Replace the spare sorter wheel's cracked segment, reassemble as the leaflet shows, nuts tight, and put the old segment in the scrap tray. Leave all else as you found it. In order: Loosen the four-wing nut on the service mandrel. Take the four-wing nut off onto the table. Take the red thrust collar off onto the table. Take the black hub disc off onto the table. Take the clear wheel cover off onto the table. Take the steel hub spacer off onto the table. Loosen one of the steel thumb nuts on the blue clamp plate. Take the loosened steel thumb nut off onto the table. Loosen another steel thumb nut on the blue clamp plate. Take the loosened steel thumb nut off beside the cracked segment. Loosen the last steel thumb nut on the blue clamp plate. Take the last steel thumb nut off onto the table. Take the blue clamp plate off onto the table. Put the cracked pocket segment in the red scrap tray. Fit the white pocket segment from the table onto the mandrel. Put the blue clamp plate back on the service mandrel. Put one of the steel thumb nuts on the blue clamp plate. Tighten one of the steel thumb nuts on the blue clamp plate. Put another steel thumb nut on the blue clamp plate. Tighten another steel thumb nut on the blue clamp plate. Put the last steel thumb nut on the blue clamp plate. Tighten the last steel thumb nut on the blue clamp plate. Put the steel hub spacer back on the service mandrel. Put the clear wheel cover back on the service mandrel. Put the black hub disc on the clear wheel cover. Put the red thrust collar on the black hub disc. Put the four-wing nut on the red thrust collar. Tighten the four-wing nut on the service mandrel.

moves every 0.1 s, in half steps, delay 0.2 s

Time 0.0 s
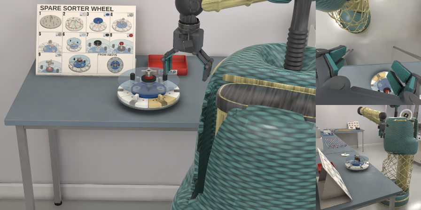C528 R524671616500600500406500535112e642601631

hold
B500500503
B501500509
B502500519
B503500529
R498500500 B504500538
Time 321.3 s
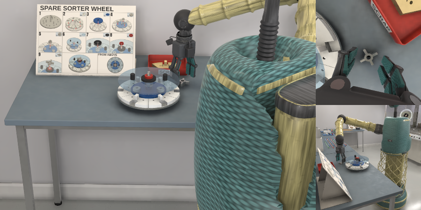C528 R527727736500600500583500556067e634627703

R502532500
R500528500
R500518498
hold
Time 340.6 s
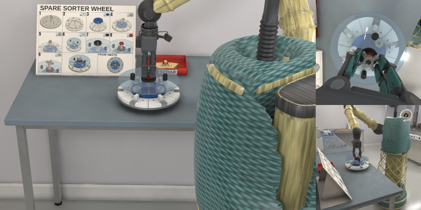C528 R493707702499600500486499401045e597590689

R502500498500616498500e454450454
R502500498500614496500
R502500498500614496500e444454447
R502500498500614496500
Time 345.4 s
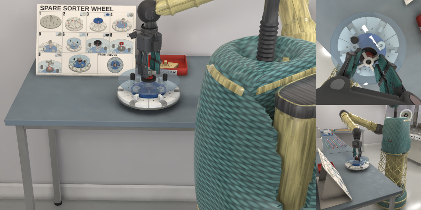C528 R493707702500600500577500563045e607613701

R500500500500532500500
R500500500500558500500
R500500500502584500500e493478491
R502500500502602500500
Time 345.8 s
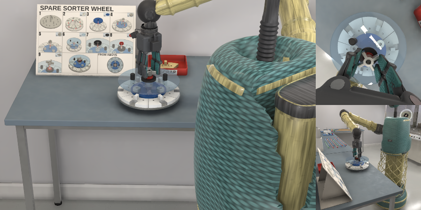C528 R493707702500600500587500550045e607612701

R502500500502608500500e489470487
R502500500502608500500
R502500500502608500500e485464483
R502500500502608498500
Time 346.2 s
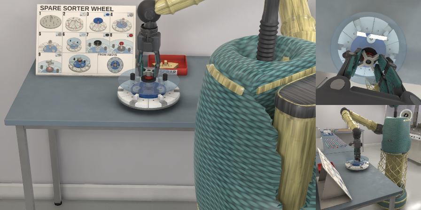C528 R493707702500600499598500478045e605606699

R502500500502610498500e482462478
R504500500502608498500
R504500500502608498500e476458474
R504500500502608498500
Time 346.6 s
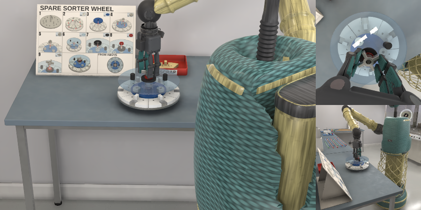C528 R493707702499600499551500414045e601599695

R504500498502606498500e470454469
R504500498502608498500
R504500498500608498500e463452463
R504500498500608498500e459454460
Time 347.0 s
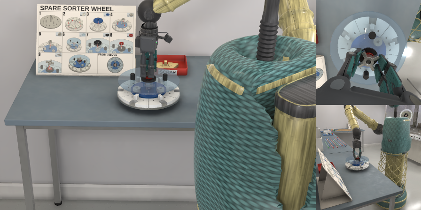C528 R493707702499600500474499403045e596590689

R504500498500608496500e455454456
R504500498500608496500
R502500496500608496500e448456451
R502502496500606496500
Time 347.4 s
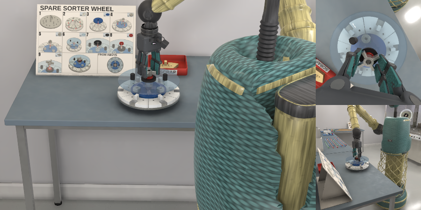C528 R493707702498600500412499452045e589580681

R502502496500598496500
R500502496500590496500e448470452
R500500496500580498500
R500500496500568498500
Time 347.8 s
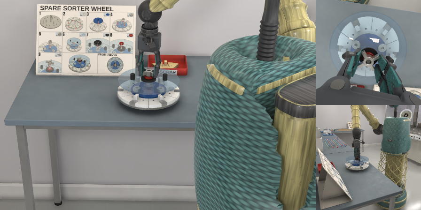C528 R493707702499600500403499525045e578571670

R498500496500558498500
R498500496500546498500
R498500496500536498500
R498500496498526498500e483496489
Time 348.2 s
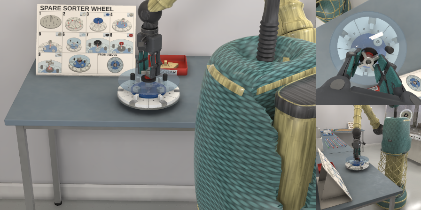C528 R493707702499600500426499567045e570567662

hold
hold
hold
R498500498498502498522
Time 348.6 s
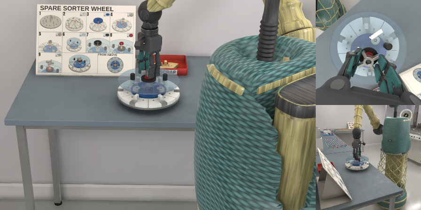C528 R493707702499600500436499577045e567565659

R500500498
hold
hold
hold
hold
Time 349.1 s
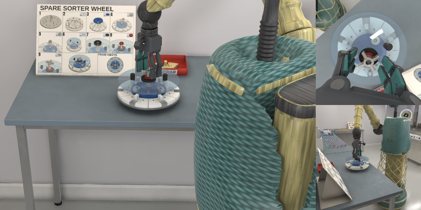C528 R493707702500600500437500578067e567565659

hold
hold
R500482498
R500460498502500500540
R507430489502500500540e536466475
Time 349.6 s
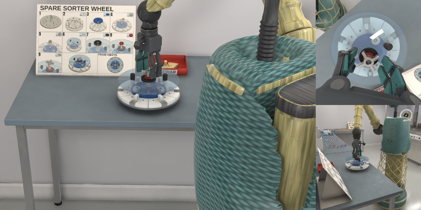C528 R493707702500600500437500578067e567566659

R518408479500500500540
R528398472500500500525
R533402465e562450449
R527424468
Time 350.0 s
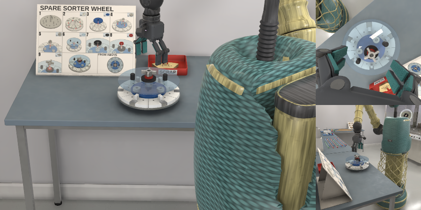C528 R496691699499600501437499578112e574558654

R520446478
R513470487
R506484495
R500494498
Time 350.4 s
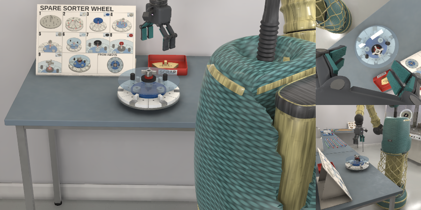C528 R501676693500600501437499578112e585550644

hold
hold
hold
hold
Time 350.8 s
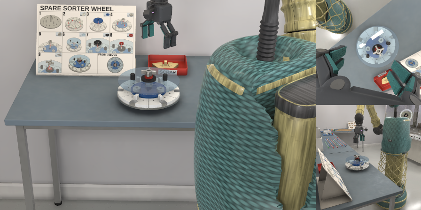C528 R501675693500600500437500578112e586549643

hold
hold
hold
hold
